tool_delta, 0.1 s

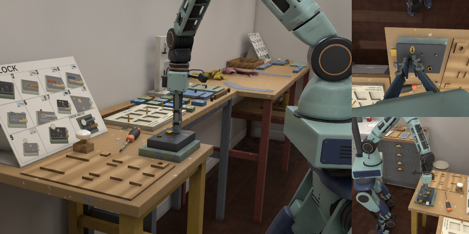R 17 360 1295, 0 100 0, -13 0 -99, 13. Base. Camera 429, 1 25 97, 100 -4 0

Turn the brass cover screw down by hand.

R501498501500500475500
